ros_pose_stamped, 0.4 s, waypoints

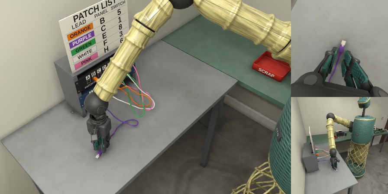R 816 -32 36, 2 8 -100, 98 -20 0, 24. Base. Camera 496 615 1029, 14 -68 -72, -98 -18 -2
pose: {position: {x: 0.8161, y: -0.0318, z: 0.0364}, orientation: {x: -0.775, y: -0.631, z: -0.034, w: 0.027}}
gripper: {position: 0.0240}
base: {forward: 0.0000, left: 0.0000, turn_left: 0.000}

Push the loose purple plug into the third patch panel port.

pose: {position: {x: 0.8168, y: -0.0311, z: 0.0175}, orientation: {x: -0.774, y: -0.631, z: -0.034, w: 0.028}}
gripper: {position: 0.0248}
